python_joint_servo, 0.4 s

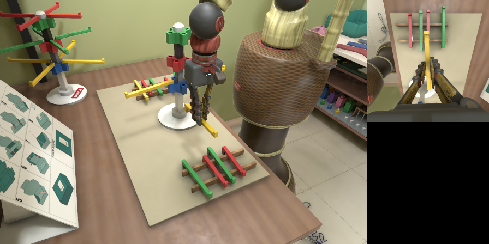R joints -35 20 27 97 1 35 111, 481 321 175, 1 2 -100, 97 23 1, 11. Torso joints 262. Base. Camera 685 897 634, -20 -76 -62, -97 25 0
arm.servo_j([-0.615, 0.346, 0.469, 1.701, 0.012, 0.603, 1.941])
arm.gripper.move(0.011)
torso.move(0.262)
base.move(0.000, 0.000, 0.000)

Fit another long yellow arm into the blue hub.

arm.servo_j([-0.511, 0.167, 0.468, 1.853, -0.006, 0.646, 1.825])
arm.gripper.move(0.000)
